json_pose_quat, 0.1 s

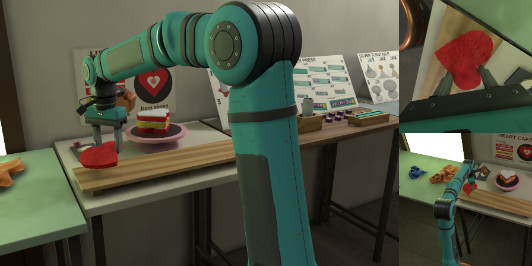R 708 134 104, 0 -1 -100, 76 65 0, 57. Camera -282 360 460, 84 -45 -30, -47 -88 -1
{"arm": {"position": [0.708, 0.134, 0.104], "rotation": [0.001, 0.420, 0.908, -0.003], "gripper": 0.057}}

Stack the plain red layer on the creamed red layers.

{"arm": {"position": [0.727, 0.114, 0.143], "rotation": [-0.002, 0.424, 0.906, 0.000]}}
